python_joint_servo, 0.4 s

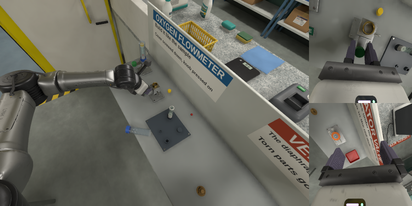R joints 62 111 -31 141 -72 78 -13, 290 -401 367, 46 6 -88, 71 -63 33, 94. L joints 64 59 -77 111 -124 60 37, 552 277 88, 49 -17 -86, -33 -94 0, 27. Torso joints 360. Base. Head 30 59. Camera 219 34 634, 44 26 -86, 50 -87 0
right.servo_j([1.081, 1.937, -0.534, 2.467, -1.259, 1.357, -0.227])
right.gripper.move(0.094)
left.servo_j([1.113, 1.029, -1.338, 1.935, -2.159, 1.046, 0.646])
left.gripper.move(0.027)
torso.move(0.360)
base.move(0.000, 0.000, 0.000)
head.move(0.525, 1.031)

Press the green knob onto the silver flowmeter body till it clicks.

right.servo_j([1.083, 1.940, -0.535, 2.466, -1.256, 1.357, -0.230])
left.servo_j([1.094, 1.024, -1.345, 1.928, -2.181, 1.034, 0.655])
left.gripper.move(0.017)
